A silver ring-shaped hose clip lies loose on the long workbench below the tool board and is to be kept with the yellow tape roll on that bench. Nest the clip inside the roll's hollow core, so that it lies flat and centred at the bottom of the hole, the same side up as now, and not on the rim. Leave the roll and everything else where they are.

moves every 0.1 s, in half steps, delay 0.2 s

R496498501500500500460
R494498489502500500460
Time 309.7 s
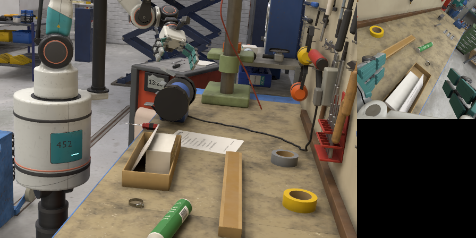C516 R505563662518553417408478467120e402461696

R490502469502502500460
R483506448505504497460
R478508433507504496472
R473508420511506496500
R471510410513508495500
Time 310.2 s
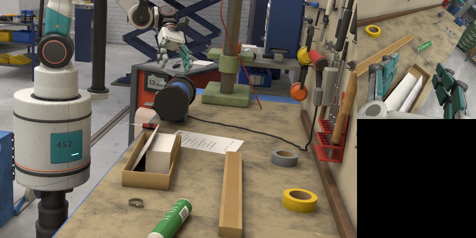C516 R502565651517556419407481468080e399460695

R472512406515510495500
R472512404515510495500
R472510404517510492500
R470510404517512492500
R468512404517512494500
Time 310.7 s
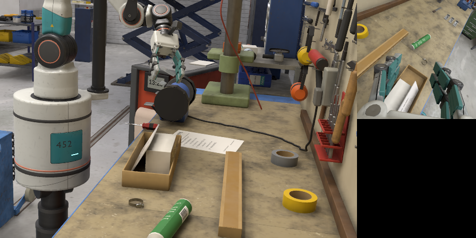C516 R496569625513567427404490474070e395460693

R470512404515510495500
R472512404515510495500
R472514404513510495500
R472522404509508496500
R471530408505504497500
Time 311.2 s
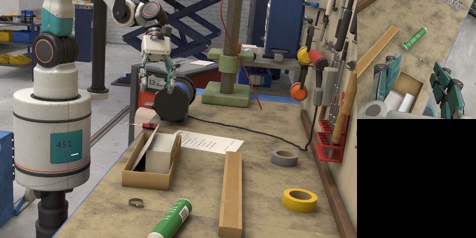C516 R488573599509577437401498483070e399460689

R474542415504502497500
R476556421
R480570433
R483580446
R486588464
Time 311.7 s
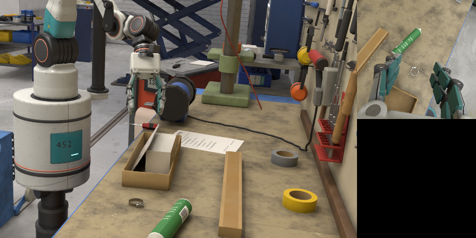C516 R482588576510579439401501485070e413464674

R491594477
R494586489
R497572496
R496554501
R496538503
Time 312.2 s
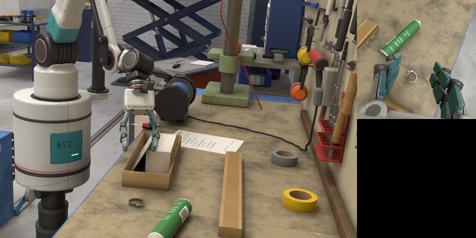C516 R481612569510578439401500485070e429475656

R496522503
hold
hold
hold
hold
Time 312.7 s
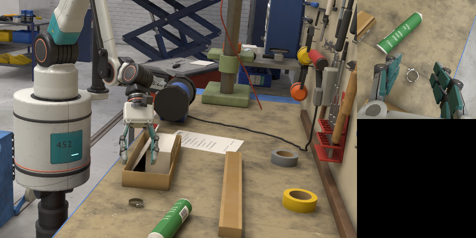C516 R481618570510579439401500485070e433478652

hold
R496494501
hold
hold
hold
R498500498
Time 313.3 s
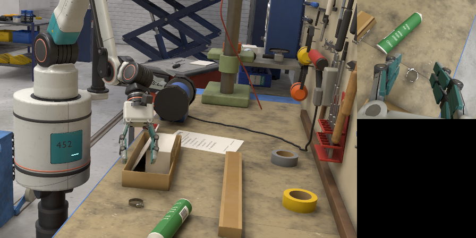C516 R480617570510579439401500485070e432478652

R498508500e502514498
R496524501e502530500
R496540501e504544497
R498546500e507548493
R498544500e509548492
R498536500e500542500
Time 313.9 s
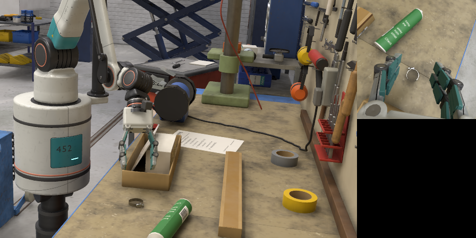C516 R480625570510579439401500485070e433486651

R496522501e495532505
Re496514503
hold
R498498500
hold
